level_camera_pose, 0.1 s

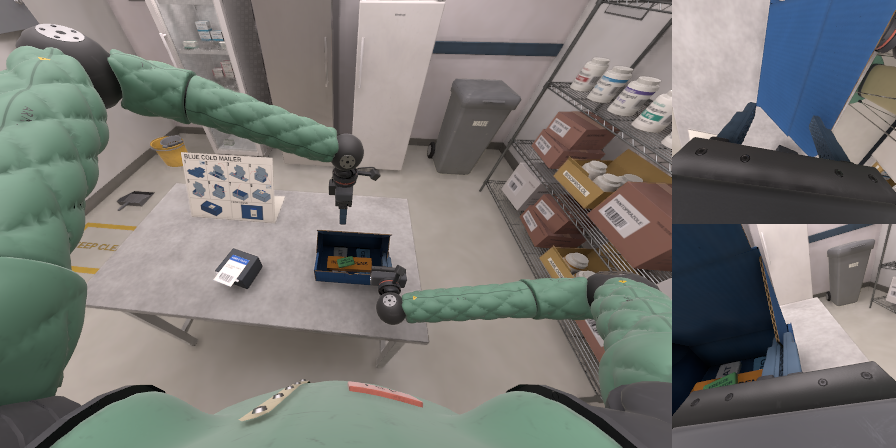R 179 688 446, 9 17 98, 100 0 -9, 2. L 24 514 499, 0 100 0, -8 0 -100, 75. Base. Head 0 49. Camera 813, 0 76 65, 100 0 0
R545672361509517598600500491002 L506629375500600500492500400075 B500500500 E500500

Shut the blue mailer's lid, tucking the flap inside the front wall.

R545672361509516598600500491001 L510632370500600500493500400075 B500500501 E501500
